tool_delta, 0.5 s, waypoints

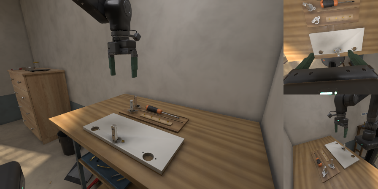R -77 66 526, 1 100 -1, 79 -1 -61, 110. Base. Camera 1120, 0 28 96, 100 1 0

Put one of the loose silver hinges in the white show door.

R513476503501500499500 B500500500
